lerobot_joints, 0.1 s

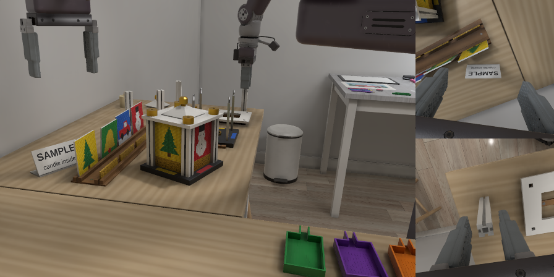R joints -1 68 8 70 0 35 -34, 555 -176 96, 0 0 -100, -57 82 0, 38. L joints 43 47 7 87 0 38 -43, 398 504 216, 0 0 -100, 0 100 0, 94. Torso joints 834. Base. Camera -269 774 314, 69 -65 -32, -68 -73 3
{"right_j1.pos": -1.4, "right_j2.pos": 68.0, "right_j3.pos": 7.5, "right_j4.pos": 69.6, "right_j5.pos": 0.3, "right_j6.pos": 34.6, "right_j7.pos": -33.9, "right_grip.pos": 41, "left_j1.pos": 43.1, "left_j2.pos": 46.7, "left_j3.pos": 7.5, "left_j4.pos": 87.4, "left_j5.pos": 0.1, "left_j6.pos": 38.4, "left_j7.pos": -43.1, "left_grip.pos": 100, "t1.pos": 834.5, "forward.pos": 0.0, "left.pos": 0.0, "turn_left.pos": 0.0}

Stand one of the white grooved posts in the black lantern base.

{"right_j1.pos": -1.4, "right_j2.pos": 68.1, "right_j3.pos": 7.5, "right_j4.pos": 69.5, "right_j5.pos": 0.2, "right_j6.pos": 34.8, "right_j7.pos": -33.8, "right_grip.pos": 0, "left_j1.pos": 43.1, "left_j2.pos": 46.8, "left_j3.pos": 7.5, "left_j4.pos": 87.4, "left_j5.pos": 0.1, "left_j6.pos": 38.4, "left_j7.pos": -43.1, "left_grip.pos": 100, "t1.pos": 834.5, "forward.pos": 0.0, "left.pos": 0.0, "turn_left.pos": 0.0}
